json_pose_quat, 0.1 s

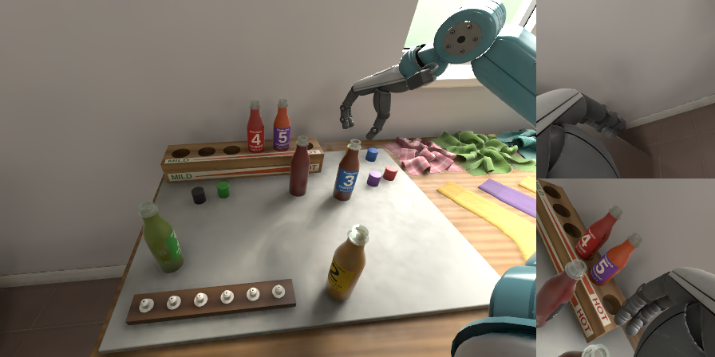R 459 -481 213, 6 0 -100, 100 -1 6, 43, tips 15 18 124, 24 75 125, 6 76 125. L 402 398 323, 0 0 -100, -100 0 0, 96, tips 15 12 123, 21 -106 124, 4 -106 125. Base. Head -36 39. Camera 193 -50 447, 63 -45 -63, -58 -81 0
{"right": {"position": [0.459, -0.481, 0.213], "rotation": [0.021, 0.709, 0.704, 0.020], "gripper": 0.043, "thumb": [0.015, 0.018, 0.124], "index": [0.024, 0.075, 0.125], "middle": [0.006, 0.076, 0.125]}, "left": {"position": [0.402, 0.398, 0.323], "rotation": [0.000, 0.707, -0.707, 0.001], "gripper": 0.096, "thumb": [0.015, 0.012, 0.123], "index": [0.021, -0.106, 0.124], "middle": [0.004, -0.106, 0.125]}, "base": [0.000, 0.000, 0.000], "head": [-0.620, 0.676]}

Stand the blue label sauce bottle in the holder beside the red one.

{"right": {"position": [0.458, -0.481, 0.212], "rotation": [0.020, 0.708, 0.705, 0.020]}}
